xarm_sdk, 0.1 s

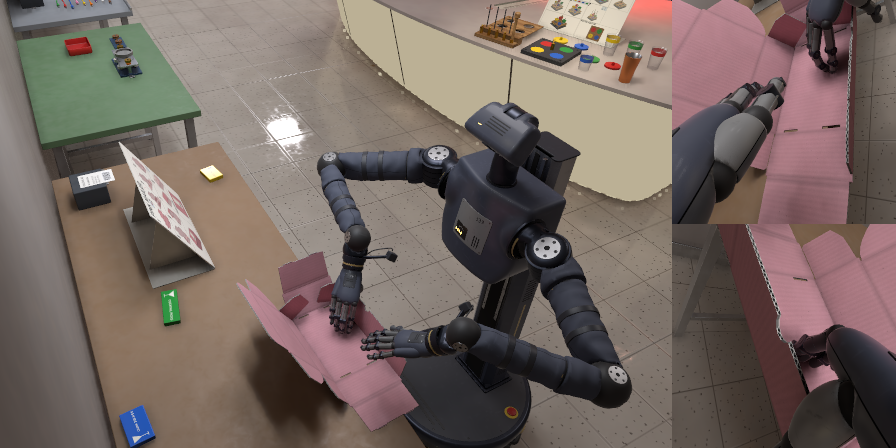R 456 -55 817, 0 -1 -100, 67 74 -1, 96, tips 15 -14 121, 21 106 124, 3 110 124, -13 109 121, -28 106 101. L 465 210 918, 5 -6 -100, -55 83 -7, 30, tips 56 -103 74, 27 -143 96, 4 -153 102, -18 -145 97, -39 -120 89. Base. Camera 1040 853 2045, -38 -67 -64, -88 48 3
right.set_servo_cartesian([455.9, -54.7, 816.7, -179.4, 0.5, 137.6])
right.set_gripper_position(850)
right.move_thumb(15.5, -14.3, 121.5)
right.move_index(21.0, 105.9, 124.1)
right.move_middle(2.8, 109.6, 124.5)
right.move_ring(-12.6, 109.1, 120.8)
right.move_little(-28.1, 106.3, 100.7)
left.set_servo_cartesian([465.4, 210.3, 917.6, -175.7, 0.4, -146.3])
left.set_gripper_position(263)
left.move_thumb(56.0, -103.5, 74.1)
left.move_index(26.8, -143.4, 96.4)
left.move_middle(4.3, -153.0, 101.9)
left.move_ring(-17.9, -145.2, 97.0)
left.move_little(-39.4, -120.2, 88.7)
base.move(0.0, 0.0, 0.0)

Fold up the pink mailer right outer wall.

right.set_servo_cartesian([460.6, -61.5, 811.6, -178.0, 0.0, 145.1])
right.move_thumb(15.2, -14.0, 121.4)
right.move_index(21.1, 107.7, 123.4)
right.move_middle(3.9, 109.4, 124.8)
right.move_ring(-12.6, 108.4, 120.7)
right.move_little(-28.0, 106.4, 100.6)
left.set_servo_cartesian([466.4, 211.5, 915.8, -175.9, 0.0, -146.3])
left.move_thumb(56.0, -103.5, 74.0)
left.move_index(26.9, -143.7, 96.1)
left.move_middle(4.2, -153.1, 101.8)
left.move_ring(-18.0, -145.2, 97.1)
left.move_little(-39.7, -122.7, 85.2)
